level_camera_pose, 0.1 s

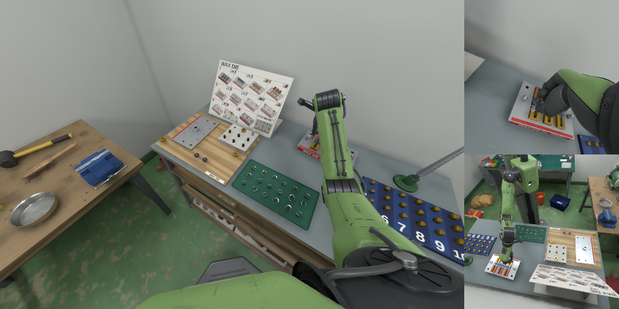R 371 464 520, 1 100 -1, 76 0 65, 1, tips 15 38 124, 24 54 125, 6 56 125, -10 42 56. Base. Camera 586, 0 77 64, 100 0 0
R593616380501600499576500565001t500500500i500500500m500500500r500500500 B500500500

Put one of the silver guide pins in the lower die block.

R592616380501600499576499565001t501517494i498493497m500492496 B500500486
